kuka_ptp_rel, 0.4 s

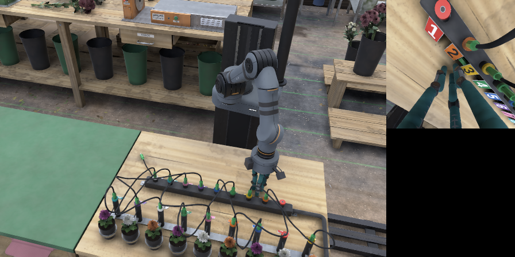R joints -2 -38 39 117 -7 28 115, 474 221 819, 0 0 -100, 99 14 0, 20. Torso joints 733. Base. Camera 1415 286 1861, -73 -27 -63, -36 93 2

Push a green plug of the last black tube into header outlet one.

PTP_REL {A1 -0.14, A2 1.10, A3 1.27, A4 -2.37, A5 -0.31, A6 1.29, A7 -1.34}
